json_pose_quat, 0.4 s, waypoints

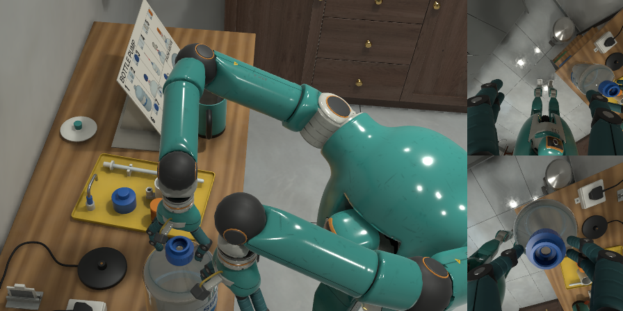R 450 -209 290, 1 1 -100, 49 -87 0, 67, tips 0 -43 145, 12 42 146, -12 42 146. L 506 32 443, 0 0 -100, 0 -100 0, 126, tips 0 75 145, 12 -74 147, -12 -74 147. Base. Camera 872 440 1364, -45 -53 -72, -79 62 4
{"right": {"position": [0.450, -0.209, 0.290], "rotation": [0.003, -0.967, -0.254, -0.004], "gripper": 0.067, "thumb": [0.000, -0.043, 0.145], "index": [0.012, 0.042, 0.146], "middle": [-0.012, 0.042, 0.146]}, "left": {"position": [0.506, 0.032, 0.443], "rotation": [0.001, 1.000, 0.001, 0.001], "gripper": 0.126, "thumb": [0.000, 0.075, 0.145], "index": [0.012, -0.074, 0.147], "middle": [-0.012, -0.074, 0.147]}, "base": [0.000, 0.000, 0.000]}

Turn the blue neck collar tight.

{"right": {"position": [0.449, -0.210, 0.290], "rotation": [0.000, -0.775, -0.632, -0.004], "gripper": 0.068, "middle": [-0.012, 0.043, 0.146]}, "left": {"position": [0.506, 0.032, 0.442]}, "base": [-0.001, 0.000, 0.000]}
